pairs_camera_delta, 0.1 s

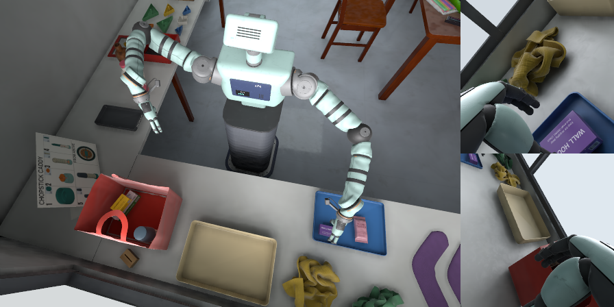R -317 -133 970, 8 41 91, 30 86 -42, 73, tips 13 -4 105, 18 82 106, 4 82 105. L 464 356 1021, 7 41 91, 25 -89 39, 71, tips 13 2 104, 18 -81 105, 3 -81 105. Base. Camera 1183, -7 -42 -91

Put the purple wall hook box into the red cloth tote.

R: position x=+0 y=+0 z=+0 grip=-1 thumb thumb_x=+0 thumb_y=+0 thumb_z=+0 index index_x=+0 index_y=+0 index_z=+0 middle middle_x=+0 middle_y=+0 middle_z=+0 | L: position x=+0 y=+2 z=+5 rotation rx=-0.2 ry=+0.0 rz=-0.3 grip=-6 thumb thumb_x=+0 thumb_y=-4 thumb_z=+0 index index_x=+0 index_y=+5 index_z=+0 middle middle_x=+0 middle_y=+3 middle_z=+0 | base forward=+0 left=+0 turn_left=+0.0
